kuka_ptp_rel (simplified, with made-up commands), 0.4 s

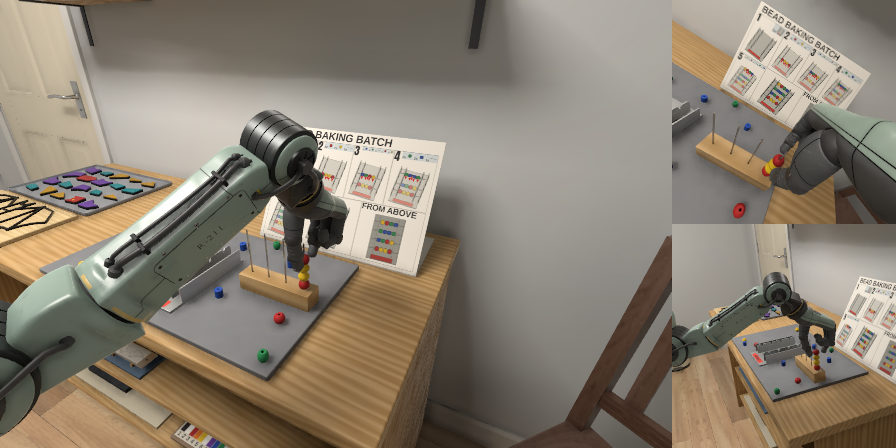R joints 34 14 107 20 -88 -17, 581 -221 880, 3 13 -99, 99 -17 1, 16, tips 19 32 149, 20 80 150, 8 53 87, -13 48 79. Torso joints 636. Base. Camera 90 -430 1208, 85 27 -45, 30 -95 1

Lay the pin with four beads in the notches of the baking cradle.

PTP_REL {A1 -7.71, A2 -2.25, A3 4.00, A4 -15.98, A5 2.82, A6 -1.39}
GRIP(15.5)
SET_middle({middle_x 0.2, middle_y -0.5, middle_z 2.5})
